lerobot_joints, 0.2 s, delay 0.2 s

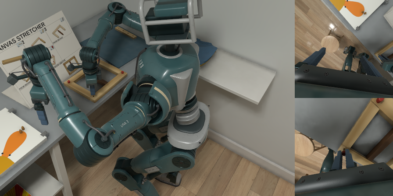R joints 103 5 -97 101 -79 82 65, 351 59 857, 0 0 -100, 49 -87 0, 11. L joints 161 71 -126 106 119 -115 49, 329 381 1072, 0 0 -100, 26 -97 0, 110. Torso joints 265. Base. Camera -139 901 1772, 18 -69 -70, -95 -31 6
{"right_j1.pos": 102.6, "right_j2.pos": 5.4, "right_j3.pos": -97.4, "right_j4.pos": 101.4, "right_j5.pos": -78.9, "right_j6.pos": 81.8, "right_j7.pos": 64.9, "right_grip.pos": 10, "left_j1.pos": 160.7, "left_j2.pos": 71.3, "left_j3.pos": -126.2, "left_j4.pos": 106.3, "left_j5.pos": 118.8, "left_j6.pos": -115.1, "left_j7.pos": 49.4, "left_grip.pos": 100, "t1.pos": 265.2, "forward.pos": 0.0, "left.pos": 0.0, "turn_left.pos": 0.0}

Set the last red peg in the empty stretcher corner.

{"right_j1.pos": 101.9, "right_j2.pos": 5.5, "right_j3.pos": -98.2, "right_j4.pos": 101.7, "right_j5.pos": -79.8, "right_j6.pos": 81.1, "right_j7.pos": 65.1, "right_grip.pos": 0, "left_j1.pos": 160.7, "left_j2.pos": 71.3, "left_j3.pos": -126.2, "left_j4.pos": 106.3, "left_j5.pos": 118.8, "left_j6.pos": -115.1, "left_j7.pos": 49.4, "left_grip.pos": 100, "t1.pos": 265.2, "forward.pos": 0.1, "left.pos": 0.1, "turn_left.pos": 0.0}
